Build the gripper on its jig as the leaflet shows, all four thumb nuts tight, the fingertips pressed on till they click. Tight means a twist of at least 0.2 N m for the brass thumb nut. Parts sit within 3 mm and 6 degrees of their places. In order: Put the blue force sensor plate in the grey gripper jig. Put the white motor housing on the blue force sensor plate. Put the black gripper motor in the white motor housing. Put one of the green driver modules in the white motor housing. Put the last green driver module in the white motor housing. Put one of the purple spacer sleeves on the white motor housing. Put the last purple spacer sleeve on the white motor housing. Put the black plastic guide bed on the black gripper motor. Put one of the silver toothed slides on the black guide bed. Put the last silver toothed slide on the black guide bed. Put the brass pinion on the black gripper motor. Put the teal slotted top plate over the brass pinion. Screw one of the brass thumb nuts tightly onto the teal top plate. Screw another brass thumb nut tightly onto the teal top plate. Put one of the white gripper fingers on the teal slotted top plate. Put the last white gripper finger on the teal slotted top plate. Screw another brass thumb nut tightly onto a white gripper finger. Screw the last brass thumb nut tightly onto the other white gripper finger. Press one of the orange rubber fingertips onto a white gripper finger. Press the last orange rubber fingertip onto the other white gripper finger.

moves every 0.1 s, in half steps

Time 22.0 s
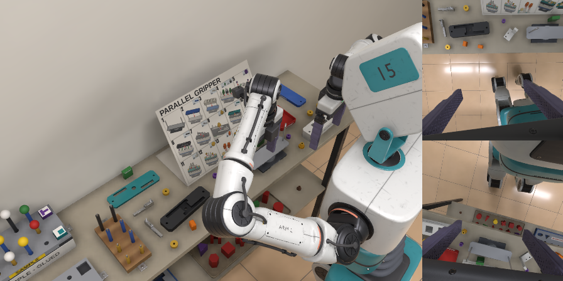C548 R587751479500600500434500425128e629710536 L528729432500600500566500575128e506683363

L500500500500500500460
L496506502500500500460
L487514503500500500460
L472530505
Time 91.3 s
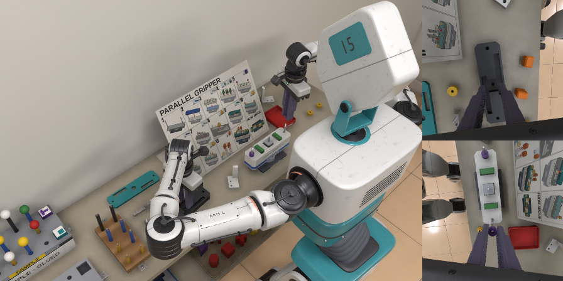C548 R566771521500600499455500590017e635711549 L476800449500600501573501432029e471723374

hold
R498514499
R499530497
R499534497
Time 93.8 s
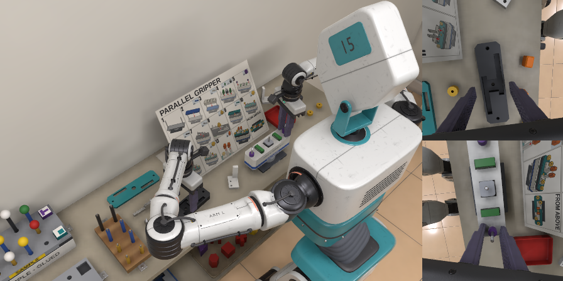C548 R565791520500600499455501590030e634721550 L476800449500600501573501432072e471723374

L500500500
R500492500
R500480500
R504470502e505480498
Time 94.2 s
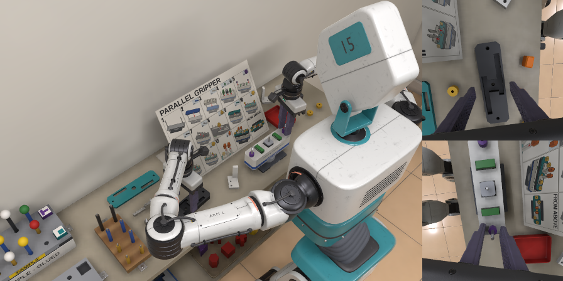C548 R565788520500600499455501590030e634720550 L476800449500600501573501432072e471723374

R510466507500502500500e514476498
R529468518500508500500
R555476538500516500500
R571488562500526500500
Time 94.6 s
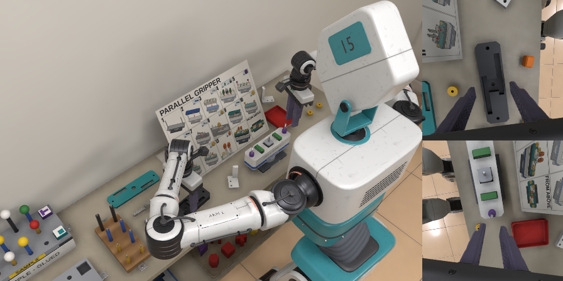C548 R574782526500600499463501593030e643717550 L476800449500600501573501432072e471723374

R573498588500538500500
R569508602501546498500
R560514601501546498500
R547518590501542498500
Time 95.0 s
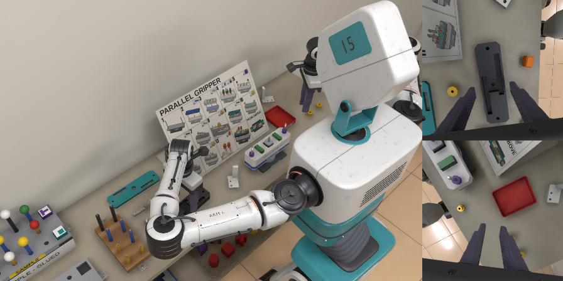C548 R588784548499600499496501600030e662720547 L476800449500600501573501432072e471723374

R539518577501536498500
R529520561501528498500
R519522542502520501500
R510524523502510501500e508504497
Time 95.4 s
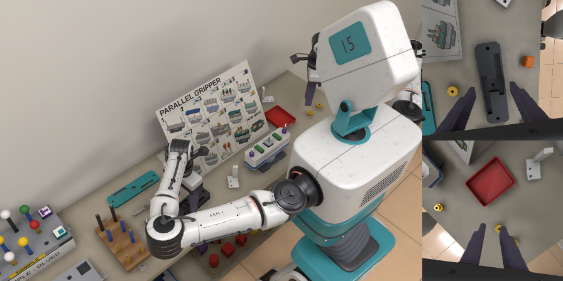C548 R593788559499600499515501599030e667723545 L476800449500600501573501432072e471723374

R504522509e505500498
R499514502
R498506499
hold
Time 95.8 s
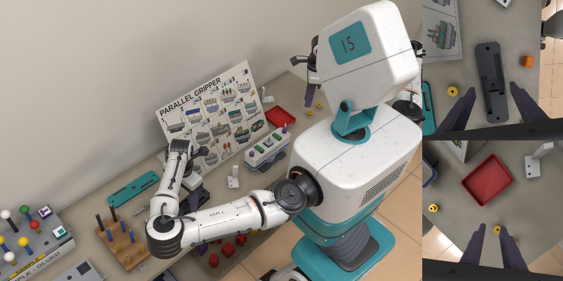C548 R593791560499600500515501599030e668723545 L476800449500600501573501432072e471723374

R501500498500502500500
hold
R500500500500500500500
L500508500
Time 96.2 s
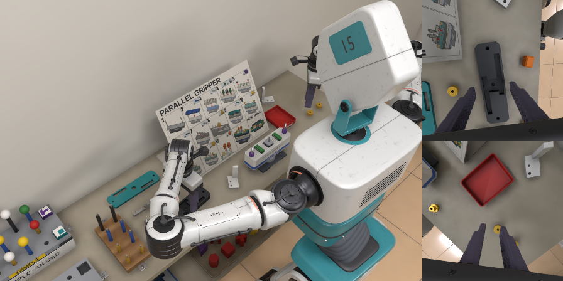C548 R594791560499600500516501599030e668723545 L476800449500600501573501432072e471723374

L500520500
L500532500
L500538500
L500536500
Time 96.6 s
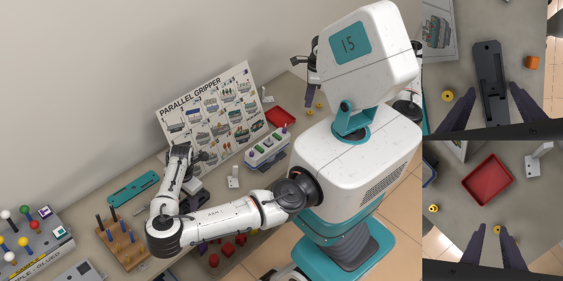C548 R594791560500600500516501599030e668723545 L475807449500600501573501432072e470724375

L500524500
L502512501
L500504500
L500502500
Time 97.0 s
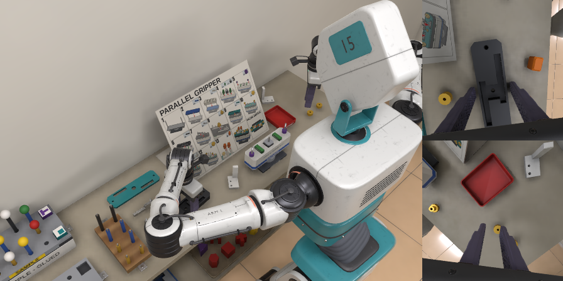C548 R594791560500600500516501599030e668723545 L476810449500600501573501432072e470724376

hold
hold
L500500500500502500460
L500500500500502500460
L500500500500500500460
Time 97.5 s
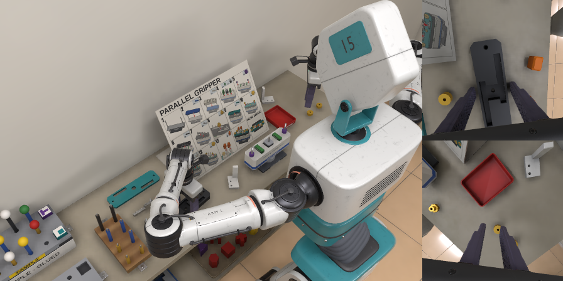C548 R594791560500600500516501599030e668723545 L476810449500600501572501431068e470725376

hold
L500500500500500500460
L500500500500500500490
L500492500500500500490
L500478500500500500490
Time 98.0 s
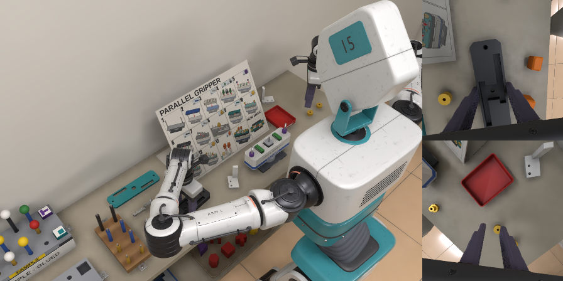C548 R594791560500600500516501599030e668723545 L476810449500600501573500431056e470724376

L507458513
L517436532e493478526
L534426556500500500500e487464554
L552428582e485456589
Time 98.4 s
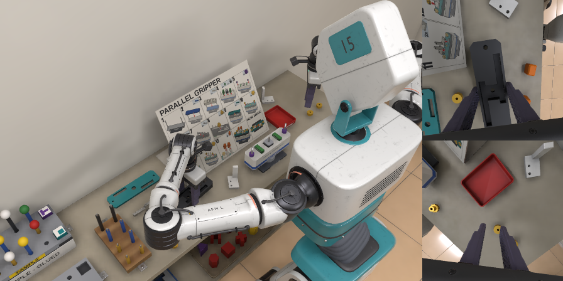C548 R594791560500600500516500599030e668723545 L479798455500600501573501431056e469720381

L567436596e488454609
L578446602e497456618
L582456602503502499500e509458620
L587464600503504499500e520466621
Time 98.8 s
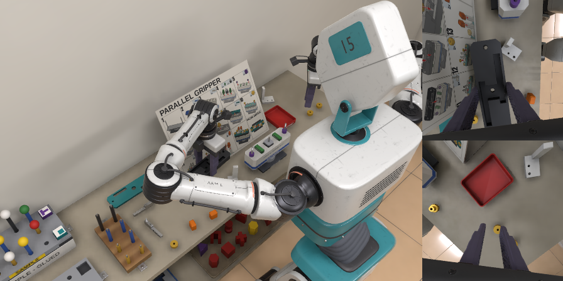C548 R593791560500600500516500599030e668723545 L495786477500600501572501431056e468710407

L591468598503504499500e532470621
L594470597503506499500e542472617
L594470597503508499500e552476611
L593472590503508499500e561482604
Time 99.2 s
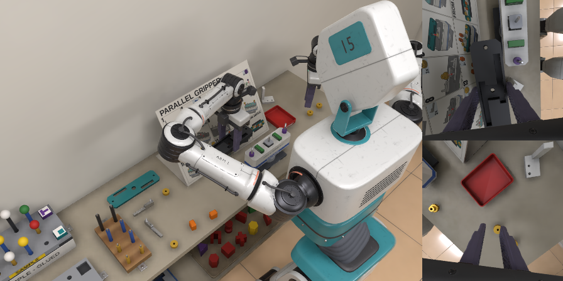C548 R594791560500600500516500599030e668723545 L516779498500600501569501428056e477704434

L586474581503506499500e561488591
L575478569502504501500e558488574
L563484556503504499500
L549486544
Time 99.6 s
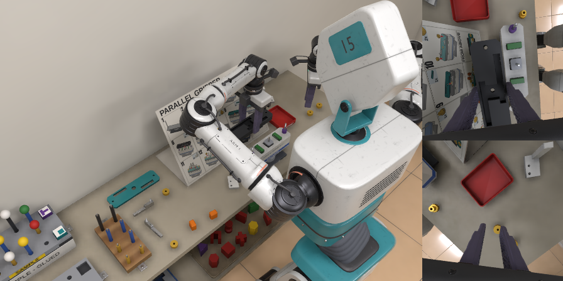C548 R594791560500600500516500599030e668723545 L533774514500600501566501425056e490702451

L535490532
L521492520
L511496510500500500500
hold
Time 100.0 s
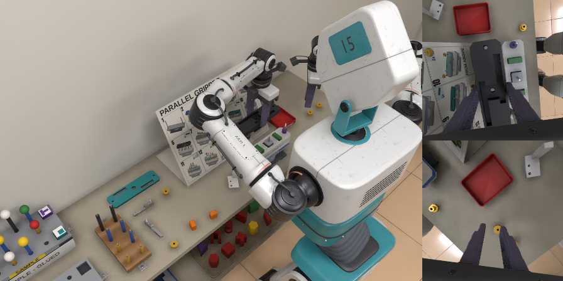C548 R594791560500600500516501599030e668723545 L538773519500600502566501425056e495702456

hold
L500498500
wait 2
L507500490
L517502480
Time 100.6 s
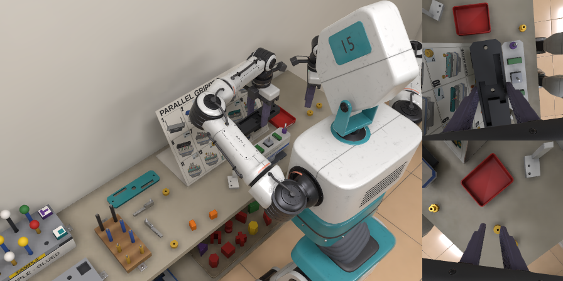C548 R594791560500600499516501599030e668723545 L539773518500600502566501425056e495702456

L532504465
L542506454e501486494
L541510456e503486495
L533514463
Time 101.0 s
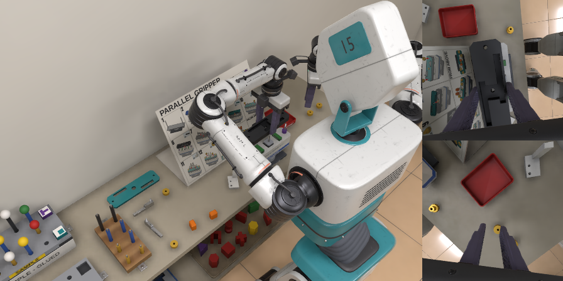C548 R594791560500600499516501599030e668723545 L547775510500600502566502425056e495699455

L518518478
L506520492
L501518498
L500514500
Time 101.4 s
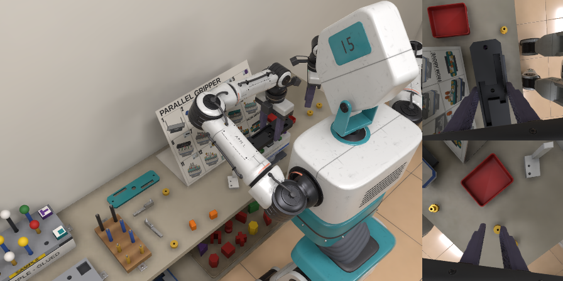C548 R594791560500600500516501599030e668723545 L549779507500600502566501425056e495701455

hold
L499504502499500502500
hold
hold
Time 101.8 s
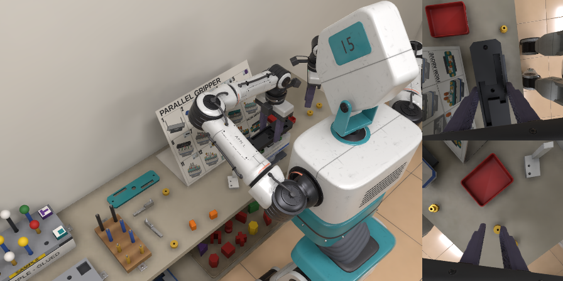C548 R594791560500600500516501599030e668723545 L549780507500600501566501425056e495702456

L502508501
L502520501
L499528502
L499528502
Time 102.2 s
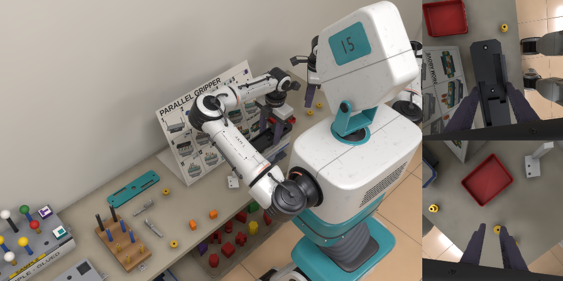C548 R593791560500600500516501599030e668723545 L549784506500600502566501425056e494704456

L499524502
L501516503
L501506503
hold
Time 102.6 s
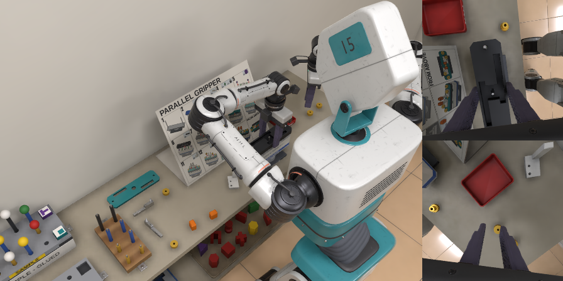C548 R594791560499600500516500599030e668723545 L549787506500600501566501425056e494705457

hold
L499506502500500500511
hold
hold
hold
